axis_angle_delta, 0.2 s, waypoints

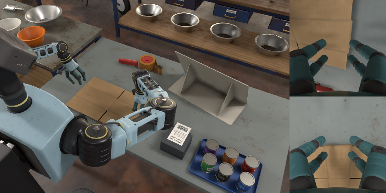R 531 -139 865, 0 -4 -100, -100 5 0, 45, tips 19 -31 131, 19 31 131, -19 31 131, -19 -31 131. L 552 295 874, -2 -34 -94, 5 94 -34, 43, tips 19 30 131, 19 -30 131, -19 -30 131, -19 30 131. Base. Camera -186 -530 1839, 60 32 -73, 46 -89 -1

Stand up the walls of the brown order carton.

right position: 0.0 0.0 -0.5; gripper: 4.6; thumb: 0.0 0.0 0.0; index: 0.0 0.0 0.0; middle: 0.0 0.0 0.0; ring: 0.0 0.0 0.0
left position: 0.0 -0.1 -0.5; rotation: 0.51 -0.53 0.68 0.1; gripper: 4.4; thumb: 0.0 0.0 -0.1; index: 0.0 -0.1 0.1; middle: 0.0 -0.1 0.1; ring: 0.0 0.0 0.0
base: 0.0 0.0 0.0
